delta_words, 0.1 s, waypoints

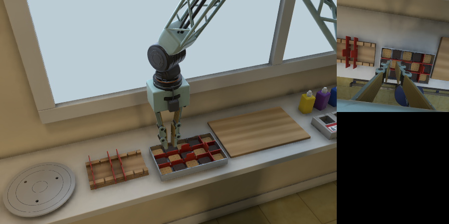R -6 775 871, 1 100 0, 95 -1 32, 20. Camera 873, -1 60 80, 100 1 0

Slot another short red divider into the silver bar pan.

R left 53 down 1 near 13 tipaway 1 tipleft 1
